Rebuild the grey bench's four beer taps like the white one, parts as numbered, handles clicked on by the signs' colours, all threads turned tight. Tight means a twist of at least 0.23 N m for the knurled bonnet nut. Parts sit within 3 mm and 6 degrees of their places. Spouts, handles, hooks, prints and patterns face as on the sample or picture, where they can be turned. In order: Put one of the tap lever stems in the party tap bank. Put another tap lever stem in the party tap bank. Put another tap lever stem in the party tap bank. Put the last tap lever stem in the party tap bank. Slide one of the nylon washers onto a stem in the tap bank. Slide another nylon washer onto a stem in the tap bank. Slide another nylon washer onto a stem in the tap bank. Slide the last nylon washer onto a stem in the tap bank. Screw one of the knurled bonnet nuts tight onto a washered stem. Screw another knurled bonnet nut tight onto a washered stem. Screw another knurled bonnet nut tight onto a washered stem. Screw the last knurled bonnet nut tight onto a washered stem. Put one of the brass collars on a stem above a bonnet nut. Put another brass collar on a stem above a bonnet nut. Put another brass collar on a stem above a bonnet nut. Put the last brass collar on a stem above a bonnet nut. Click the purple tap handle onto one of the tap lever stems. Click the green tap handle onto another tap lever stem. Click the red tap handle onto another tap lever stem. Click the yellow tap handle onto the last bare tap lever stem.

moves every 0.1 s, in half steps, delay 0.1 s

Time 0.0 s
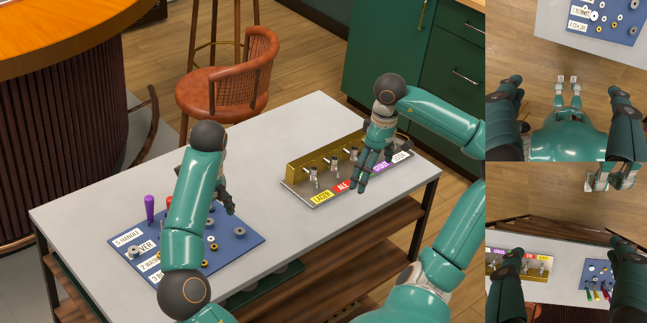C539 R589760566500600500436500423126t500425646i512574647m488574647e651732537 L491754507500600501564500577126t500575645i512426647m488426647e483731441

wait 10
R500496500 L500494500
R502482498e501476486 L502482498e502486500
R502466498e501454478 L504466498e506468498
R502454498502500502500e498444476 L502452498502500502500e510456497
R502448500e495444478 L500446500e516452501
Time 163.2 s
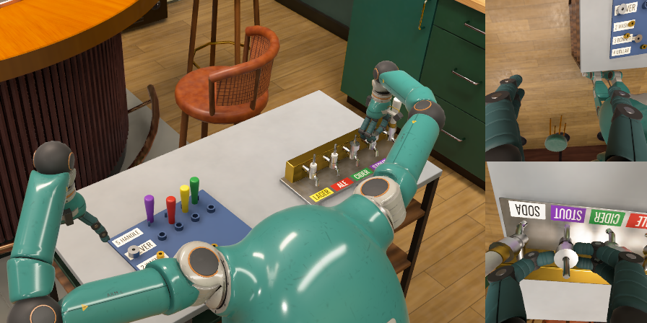C539 R616815676501600500423500437025t500477629i512518631m488519631e626747604 L420761496500600501587499549126t500575645i512426647m488426647e421738430

R502500502500608498500i500494497e494490502
R502500502500608498500t500507497m500492497
R502498502502608500500
R502498500500606500500
R504500500500604500500
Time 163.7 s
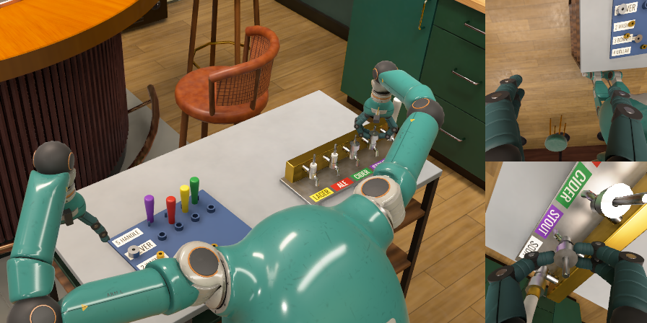C539 R615815677501600500405501531024t500477629i512518630m488519631e626745604 L420761497500600501587499549126t500575645i512426647m488426647e421738430

R504500500500590498500
R504498500500568498500
R502498500500538500500
hold
hold
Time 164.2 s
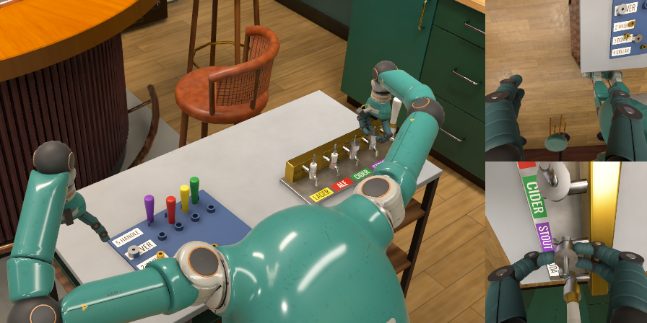C539 R615815677501600500448500586024t500477629i512518630m488519631e626745604 L420761497500600501587499549126t500575645i512426647m488426647e421738430

Rt500505498i500495498m500494497
Rt500502499i500498499m500498499
R504500500500498500500t500499500i500501500m500501500
R502500500500494500500t500498500i500502500m500502500
R502500500500482500500t500496500i500503500m500504500
R500500500498466500500t500495500i500504500m500504500
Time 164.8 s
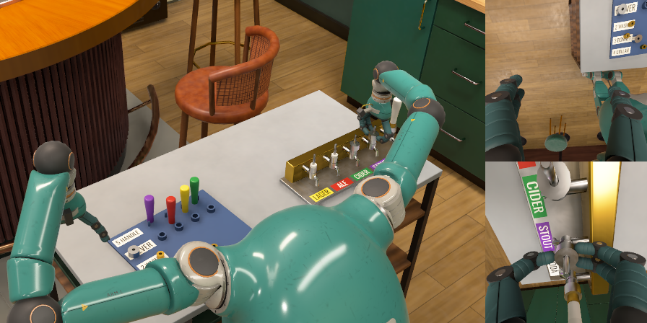C539 R616815677501600500443500583029t500475629i512521631m488521631e626745604 L420761497500600501587499549126t500575645i512426647m488426647e421738430

R500500500498436498500t500498500
R500502498500408500500t500499500m500502500
R500502498500396500500t500501500i500502500m500502500
R500500500500394500500
R498500500500394500500e500496500
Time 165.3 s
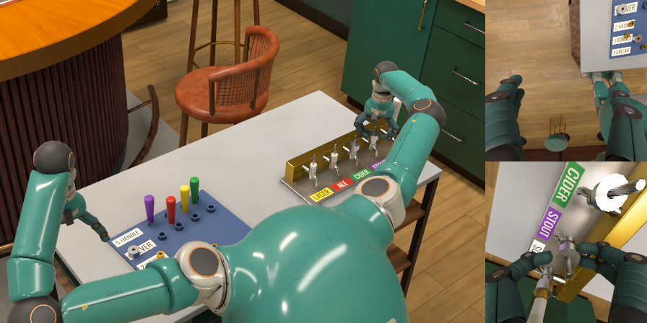C539 R616815676501600500403501525034t500473629i512524631m488524631e626746604 L420761497500600501587500549126t500575645i512426647m488426647e421738430

R500500500500394500500
R500498500500394500500
R500500500500396500500
R500500500500396500500
R500500500500394500500t500505500i500495499m500495499
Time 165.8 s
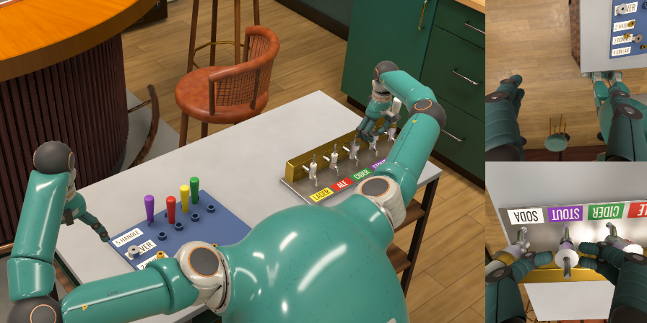C539 R616815676501600500426501433035t500473629i512525631m488525631e627746603 L420761497500600501587500549126t500575645i512426647m488426647e421738430

R500500500500394500500t500506500
R500500500500396498500i500495500m500495500
R498500500500412500500t500498500i500495500m500495500
R498502500498432500500t500498500i500495500m500501500
R500500500500462500500i500495500m500501500
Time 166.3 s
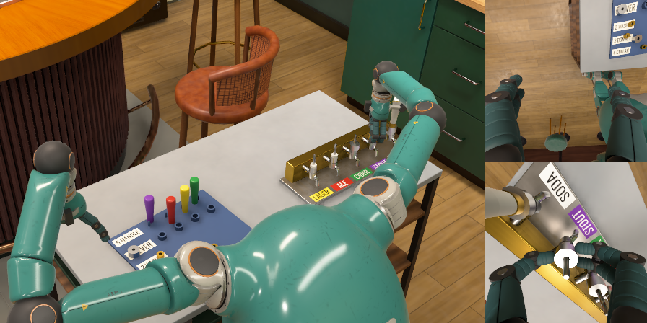C539 R616815677501600500513499401027t500475630i512519631m488520631e627748604 L420761497500600501587499549126t500575645i512426647m488426647e421738430

Rt500502499i500499499m500499499
Rt500506498i500498499m500495499
R500500500500502500500t500505498i500499498m500496499
R500500500500514500500
R500500500500534500500t500504498i500497498e496492502
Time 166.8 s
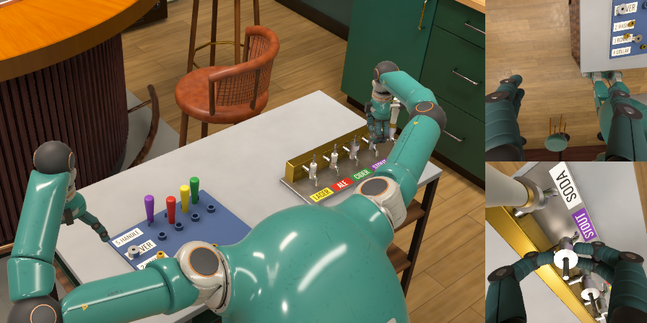C539 R616815677501600500516500401025t500477629i512518631m488519630e627748603 L420761497500600501587500549126t500575645i512426647m488426647e421738430

R498500500500566500500t500505498m500496498
R498500500500592500500
R498500500500604500500t500506498i500495498m500494498
R500500500500606500500
R500500502500606500500
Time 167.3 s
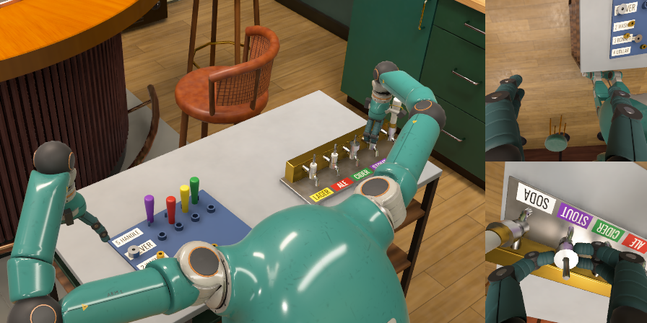C539 R616815676501600500445500416024t500477629i512518630m488519630e627746604 L420761497500600501587500549126t500575645i512426647m488426647e421738430

R500500502500608500500t500506497i500494498m500493498
R500500502500608500500t500507497m500492497
R500500502500606500500i500493497
R502500502500606498500e496490500
R502500502502608498500
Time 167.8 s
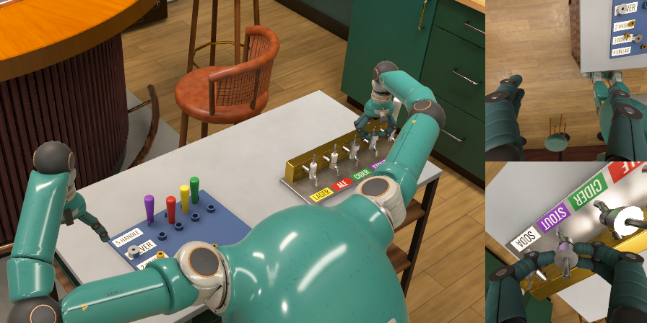C539 R615815676501600499401501511024t500478629i512518630m488519631e626745604 L420761496500600501587500549126t500575645i512426647m488426647e421738430

R502500502502608500500
R504500502500604500500
R504500502500590500500
R504500502500570500500
R504498502500538500500
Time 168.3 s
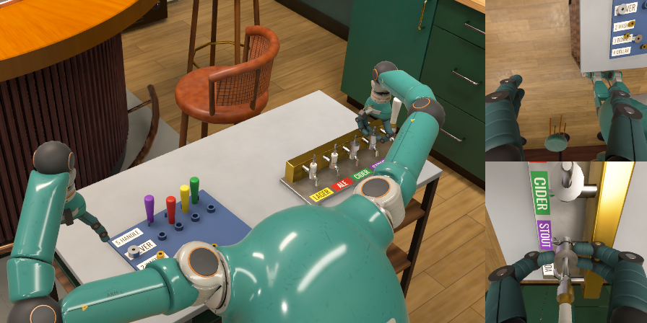C539 R615815676501600500440500580024t500478629i512518630m488519631e626745604 L420761496500600501587499550126t500575645i512426647m488426647e421738430

hold
R506500500500502498500
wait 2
Rt500506498i500495498m500494498
R506498500500498500500t500502499i500498499m500498499
R506500500500496500500t500499500i500501500m500501500
